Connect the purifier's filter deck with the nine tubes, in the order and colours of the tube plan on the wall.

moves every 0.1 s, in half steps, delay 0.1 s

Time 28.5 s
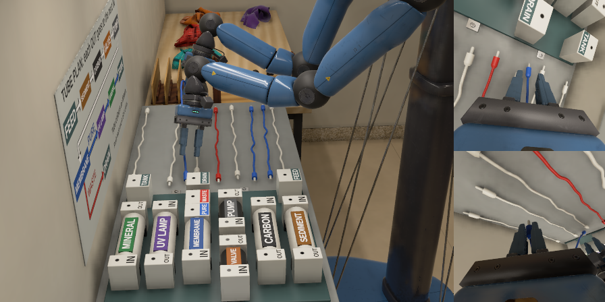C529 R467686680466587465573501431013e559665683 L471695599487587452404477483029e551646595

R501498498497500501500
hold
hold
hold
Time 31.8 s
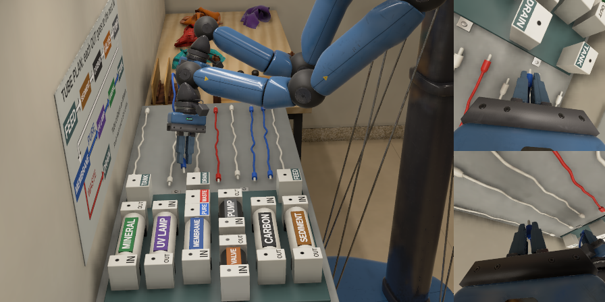C529 R463684662466587464572499430013e556664678 L468695591491589456407477472013e548645591

R476486400 L474440443528480507500
R476486400 L468450436527480508500
R476484402500502500500 L466458431527480508500
R476484402 L466466426527480508500
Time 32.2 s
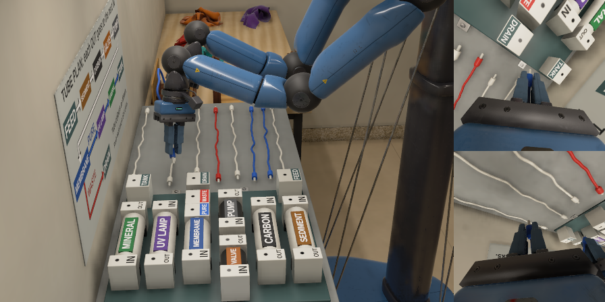C529 R457681637467588465571498429013e548660669 L461681578491597477415481451013e542642578

R476486400498500499500 L463470423526482510500
R476488400 L463478423525482512500
R476486402500500500500 L464484426526480515500
R477488403 L467490429526480515500
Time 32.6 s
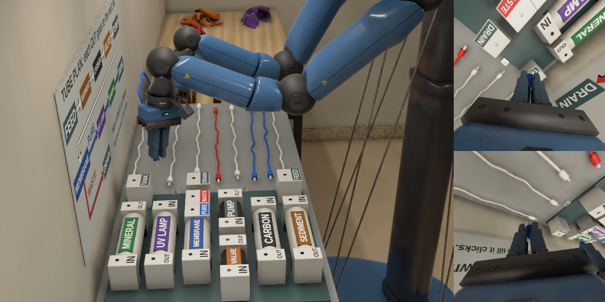C529 R452678617467588465570497429013e541656662 L454675563486599493423485438013e539639569

R478488401500500500500 L468494432524480514500
R476490400 L469502439524480516500
R476494400 L472508447525480518500
R477500403 L477512456525480518500
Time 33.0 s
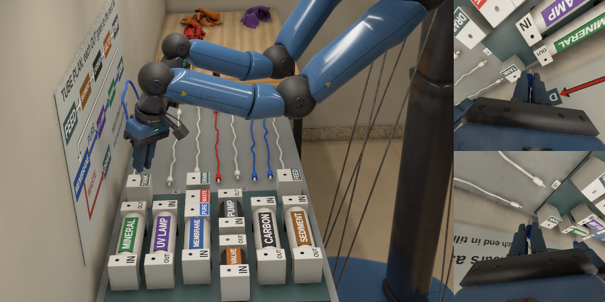C529 R446676592468588465570498429013e532645647 L445675546473596512437492423013e538636555

R478504406499498502500 L481518465523482517500
R480518420498498504500 L485526475519484516500
R483530437497496505500 L490532484516486512500
R490532460 L494530493509490509500
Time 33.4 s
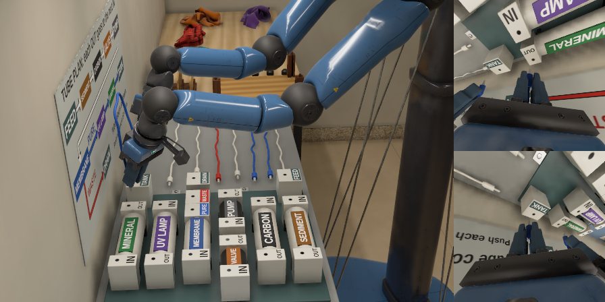C529 R441679572467588465571498430013e526634637 L441680539460589523449499414013e541638549

R495526482498498504500 L499524497505494504500
R499514497 L499512502
R501504503
hold
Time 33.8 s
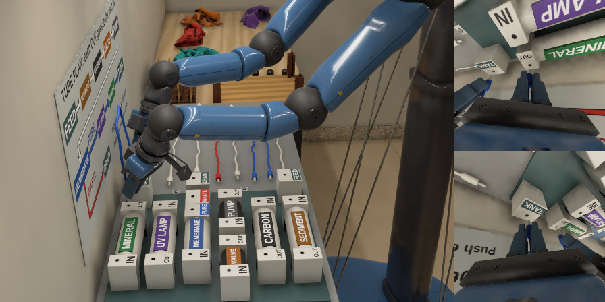C529 R440684568466586463572499431013e526633635 L441684538456587524452500412013e542639549

hold
R499504502 L500504500
R497510501 L500508500502502501500
R497516501 L502514501
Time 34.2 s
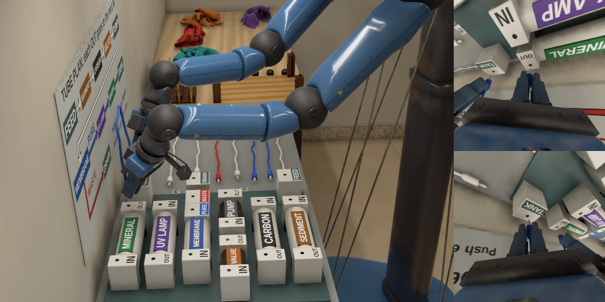C529 R440684568466586463572499431013e526633635 L441684538456587524452500412013e542639549

R499518502 L500518500502500501500
R499520502 L500520500
R500520500 L502518501
R502516501 L503516499
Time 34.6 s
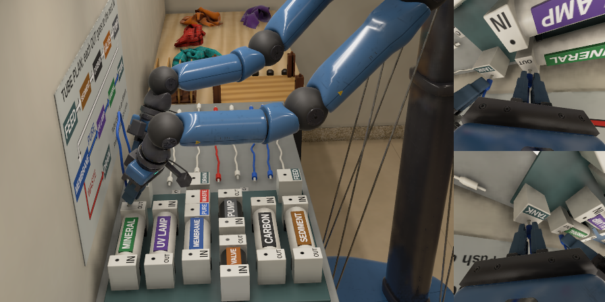C529 R439689569466586463572499431013e525632635 L440688538456586526451501413012e542639549

R501518503503500499500 L503518499
hold
R500518500
hold
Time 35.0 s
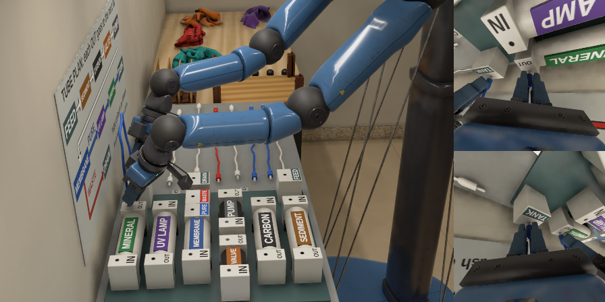C529 R439689569465586463572500431013e525632635 L440689538454585526452500412013e542639549

hold
hold
R500520500502516496500 L502524501498484495500
R498526499504530495500 L502532501497468492500
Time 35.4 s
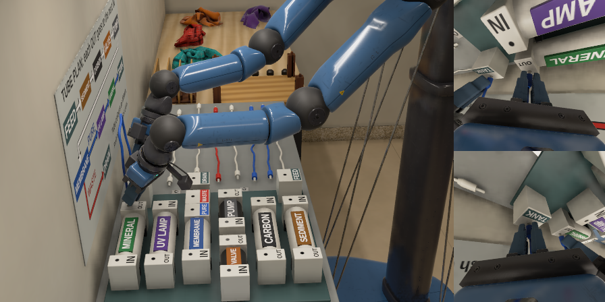C529 R439690569465586464571499430013e525632634 L440689538454585525453501412013e543640549

R498530499504536495500 L502534501499464493500
R500534500503536495500 L500532500501464494500
R500534500503536495500 L500534500502464492500
R500536500503532493500 L500536500502468492500
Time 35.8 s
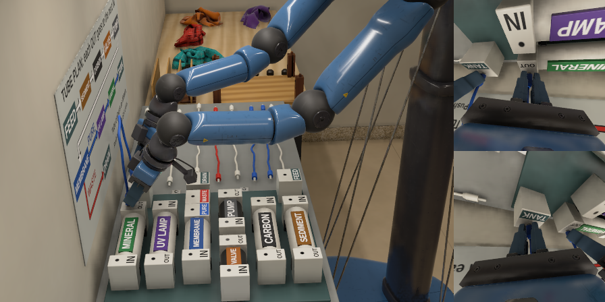C529 R439690568457586473553500415013e526630631 L441690539449585513475500403013e546643553

R500536500503506493500 L501536498500494491500
R499536502503478493500 L500536496501522489500
R496536503503466493500 L500536496501534489500
R496536503503464493500 L500536496500536491500
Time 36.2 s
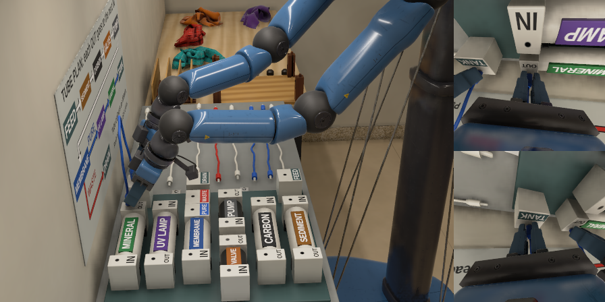C529 R439691568457586474551499414013e526630631 L441690539450586512477501403013e545643552

R496536503505464494500 L500536496499538493500
R496536503505468494500 L500538496498532490500
R497538501505494494500 L500538496498506490500
R499538502505522494500 L501538498500478491500
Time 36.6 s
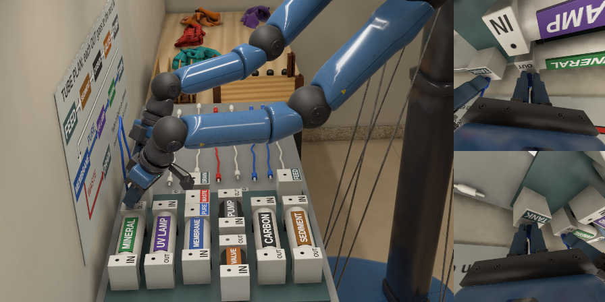C529 R439691568465586464570499428013e524629633 L440691538454586523455500411013e542639549

R500538500505534494500 L501538498500466491500
R500538500505536494500 L501540498500464491500
R501538498503536493500 L500540500500462491500
R500538500503532493500 L500540500500468491500
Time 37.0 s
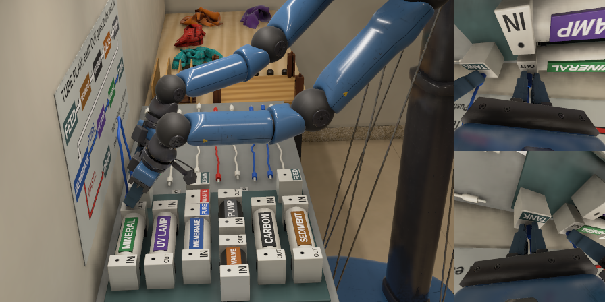C529 R439691568456586475550500413013e526629630 L441691539449585511479500402013e546644554

R500538500503506493500 L501540498502494492500
R497538501503478493500 L500540496502522490500
R496538503503466493500 L500540496501534489500
R496538503503462493500 L500538496498536490500
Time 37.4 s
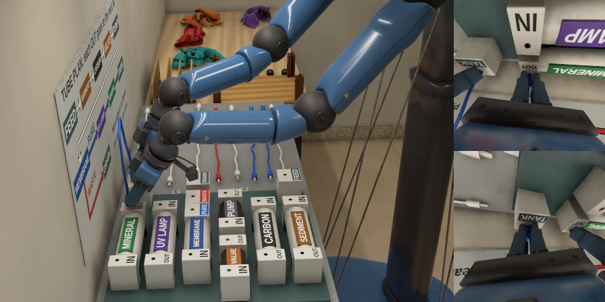C529 R439692568456586475548500412013e526629630 L441691539449585511480501402013e546644553

R496538503505462494500 L501538494500536491500
R496536503505466494500 L501536494500534491500
R499524502504480495500 L500524496499522493500
R499512502504492497500 L501512498500508496500
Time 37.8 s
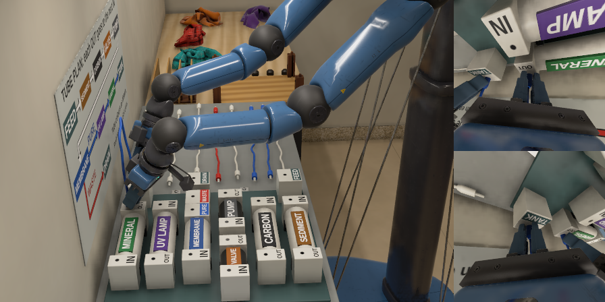C529 R439692568465586463571499430013e524630634 L440691538455586525453500412013e541638549

R502502501 L503504499
R502496501501500498500 L503498499
R502496501500500500500 L503496499500500500500
hold
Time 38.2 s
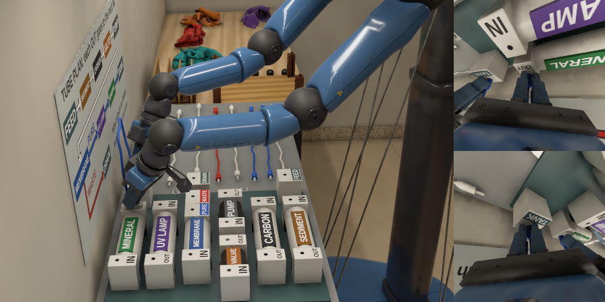C529 R439692568466587464572499431013e525632635 L440691538456586526452502413013e542639549

hold
R500496500500500500516 L503496499500500500516
hold
hold
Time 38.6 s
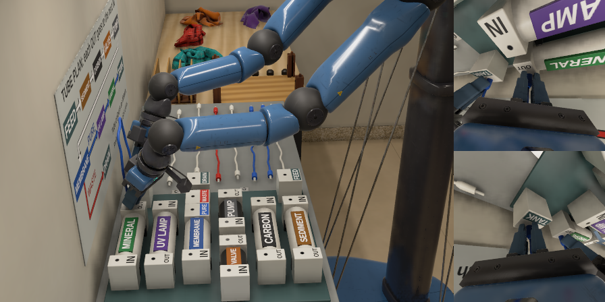C529 R439692568466587464572499431013e525632635 L440691538456586526452502413013e542639549

hold
hold
R504500502
L502500501
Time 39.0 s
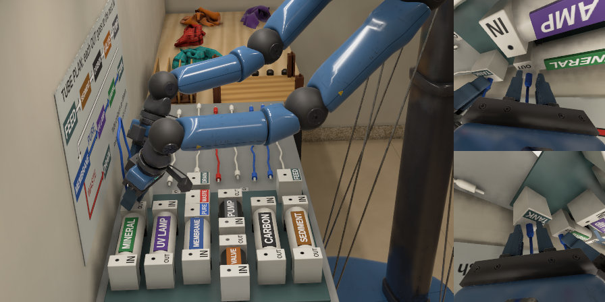C529 R439691568466587464572499431029e525631635 L441691538456586526452502413029e542639549

R507498508 L507496499
R515490516 L514492493
R527484533504498502500 L527486486498500499500
R536480550510498502500 L535480483496502498500
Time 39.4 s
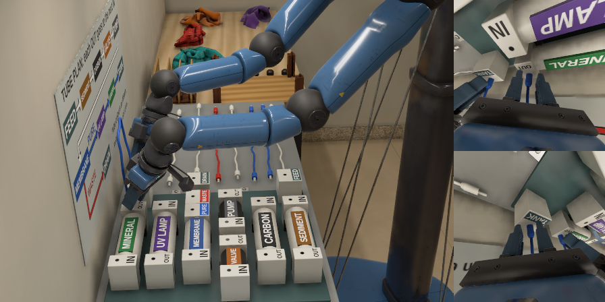C529 R441690570466587464572499431029e527635637 L442690537456586526452502413029e544640549

R540484570518496504500 L537478487495508497500
R541488581526492506500 L537478493490512498500
R541494590531492504500 L535484501485516495500
R539500596534492503500 L532486511484520492500
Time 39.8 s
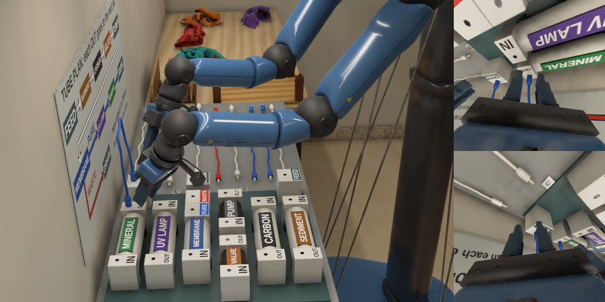C529 R450686587464590476575513435029e538649645 L451685534459588523446497416029e549645549

R535504599535492501500 L531488519482520491500
R535506599536492499500 L531488523482520491500
R536506597536492499500 L530490530482520491500
R536508597535492497500 L529494536481520493500
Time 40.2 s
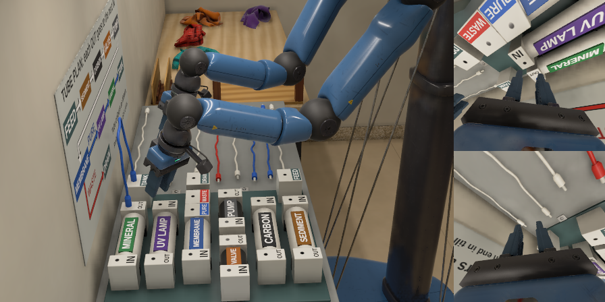C529 R458686608464593497579529445029e545655651 L458682539468593516433490426029e551648554

R535510599536492495500 L528494540481520493500
R534510600536494495500 L526496543481520493500
R534512600535494492500 L524498547481520493500
R535512599534494489500 L523498551481518493500
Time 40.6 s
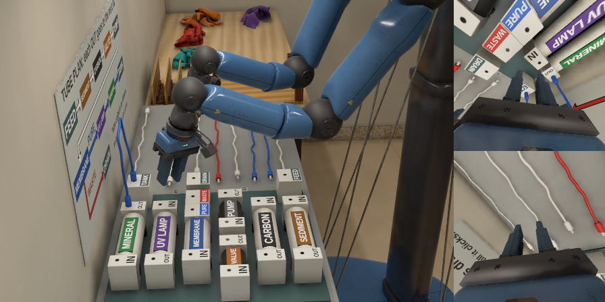C529 R466688630467592520583539459029e552660657 L464681548474596506422483440029e553651560

R535512599533496487500 L522498552481518493500
R535512599533496487500 L522498552480520495500
R533512598534496485500 L521500554480518495500
R536512597532498484500 L522502557480518495500
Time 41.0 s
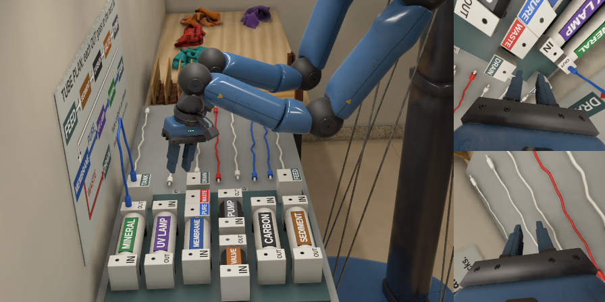C529 R474691651474588541588539472029e558663663 L469681560479598495413479455029e556653568

R536512597530498483500 L520502556480518495500
R536512597531498481500 L519502558480518495500
R534510596530500479500 L518500560480518495500
R535510594528502478500 L518502560480518495500
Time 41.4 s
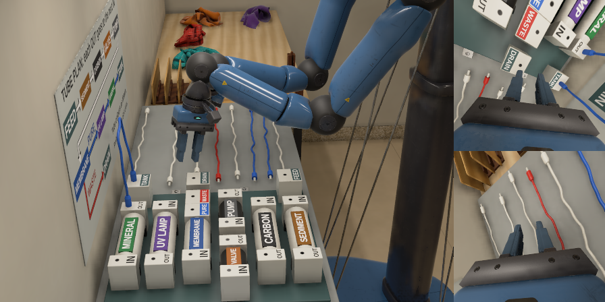C529 R481693670483580557592533481029e562665667 L473681571480597484408476469029e558655574

R537510595528502478500 L518502560479518497500
R537510595526504477500 L520502560479516497500
R537508595525506476500 L519502562479516497500
R538508593524506474500 L518502564479518499500
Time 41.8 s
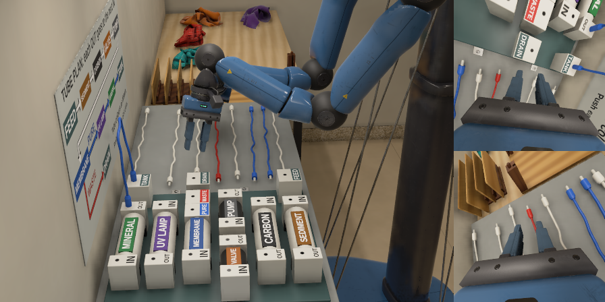C529 R489696692498568573597520484029e566666671 L477681584480594471404475486029e561656582

R536508588521506475500 L517502563479516499500
R533508580519506478500 L516502559481512498500
R525506560515504483500 L513500544487510498500
R513504537510502489500 L509500528491506500500
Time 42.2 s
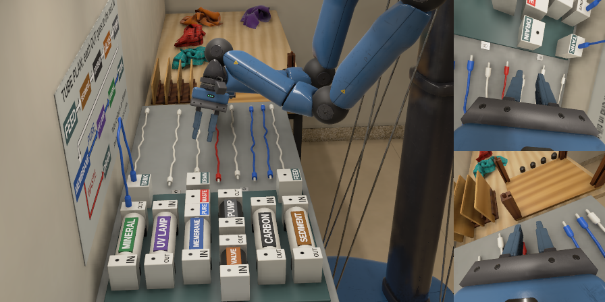C529 R498698713514553583598503481029e569667674 L481682600477588458403476502029e563655592

R506500516504502495500 L505500513
hold
hold
R501500498
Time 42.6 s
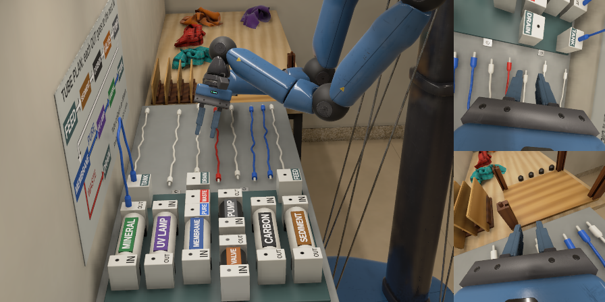C529 R499698717517550585598500480029e568667675 L482682602476586456403476505029e564655593

B499501501
B491502507
B477505518
L505496498 B462509529
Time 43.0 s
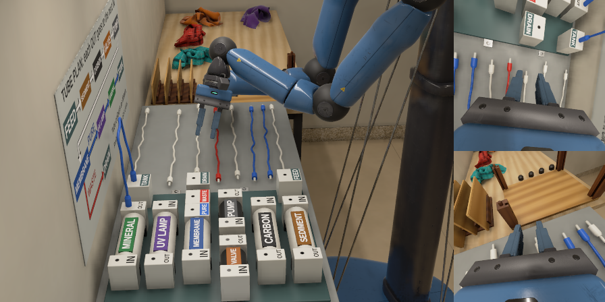C529 R499699716516550585598500481029e569667674 L483682601477587456403476504029e565655592

B452511537
B449511540
B452511537
B462509530
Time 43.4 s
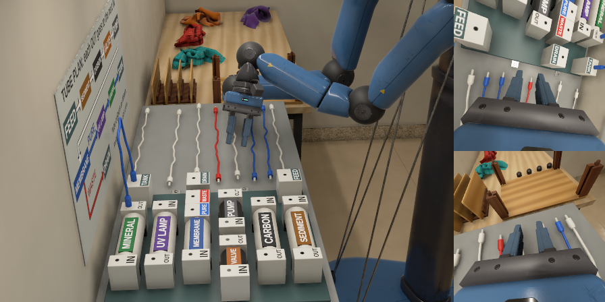C529 R513698700506550586600500493029e589667668 L511681585482587453403475492029e596655586

B477505519
B493501508
hold
hold
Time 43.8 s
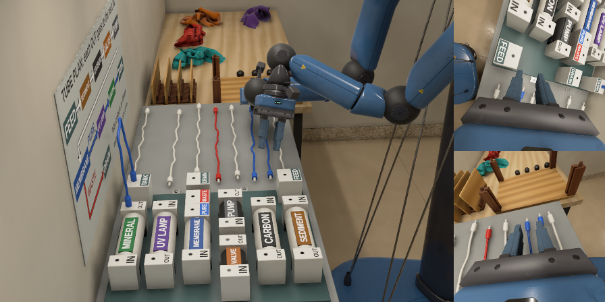C529 R520698695501550586600501498029e594667667 L523681580484587453404475487029e604655585

hold
hold
hold
hold
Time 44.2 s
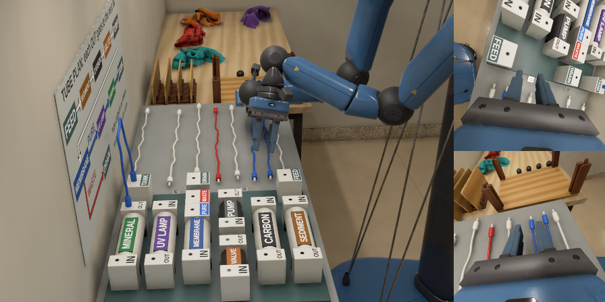C529 R517699695502550586600500498029e593667666 L520682580485587453404476487029e603655585

hold
hold
hold
R499508509
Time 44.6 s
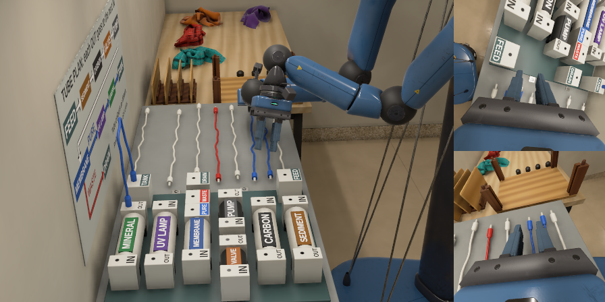C529 R518698695502550586600500498029e594667666 L521682580484587453404476487029e603655585

R500516520
R500528532
R499536539
R497534535500498500500
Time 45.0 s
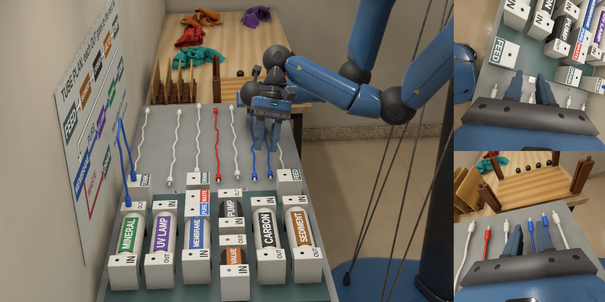C529 R517703701502550586600500498029e594667668 L521682580484587453404476487029e603655585

R499528526
R501518516
R501510508
hold
